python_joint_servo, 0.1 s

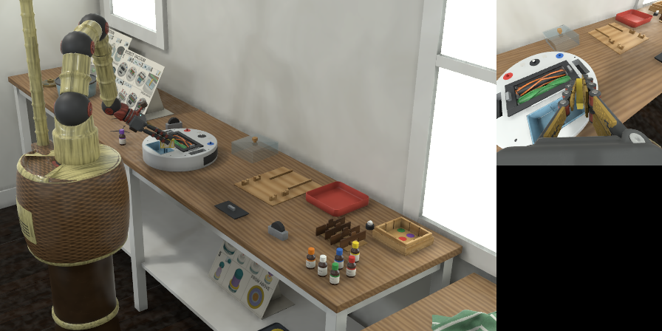R joints -53 33 43 85 -88 54 -23, 556 322 143, 74 -36 -57, -44 -90 0, 13. Torso joints 411. Base. Camera -812 -2365 1400, 50 75 -42, 83 -55 0
arm.servo_j([-0.920, 0.583, 0.748, 1.478, -1.530, 0.938, -0.398])
arm.gripper.move(0.013)
torso.move(0.411)
base.move(0.000, 0.000, 0.000)

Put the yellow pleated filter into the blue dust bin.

arm.servo_j([-0.929, 0.543, 0.793, 1.500, -1.712, 0.887, -0.357])
arm.gripper.move(0.000)
